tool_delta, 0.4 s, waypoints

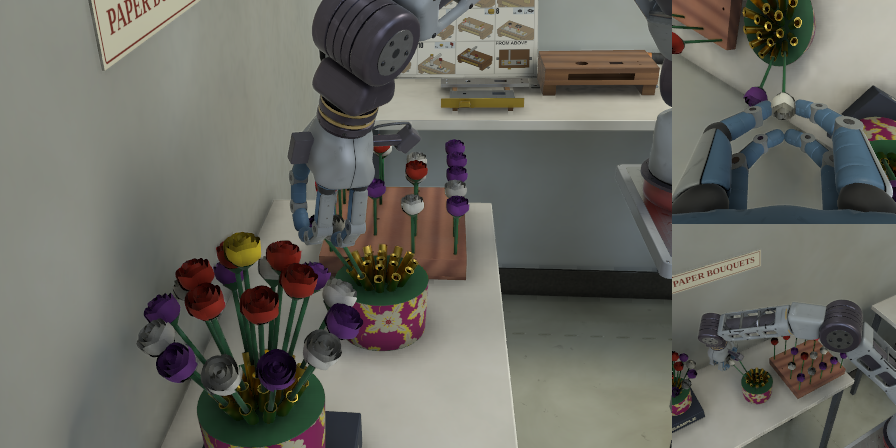R -39 409 771, -23 94 26, 32 33 -89, 20, tips 18 -18 146, 18 18 146, -18 7 142, -18 -8 142. Camera 575, -2 47 88, 100 5 0

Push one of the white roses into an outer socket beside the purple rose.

R502500503500500500495t500500500i500500500m500500499r500502500
